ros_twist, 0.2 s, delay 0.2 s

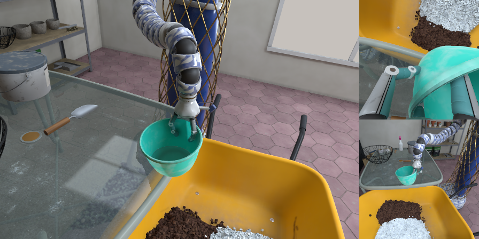R 671 434 886, 2 6 -100, 100 -1 2, 31, tips 0 -2 138, 30 18 148, -29 17 148. Camera 1351 781 1474, -72 -40 -57, -53 85 7

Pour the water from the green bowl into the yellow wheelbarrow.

twist: {linear: {x: -0.170, y: 0.129, z: 0.033}, angular: {x: 0.09, y: 0.20, z: -0.11}}
gripper: {position: 0.037}
thumb: {thumb_x: 0.000, thumb_y: 0.000, thumb_z: 0.000}
index: {index_x: 0.000, index_y: 0.000, index_z: 0.000}
middle: {middle_x: 0.000, middle_y: 0.000, middle_z: 0.000}
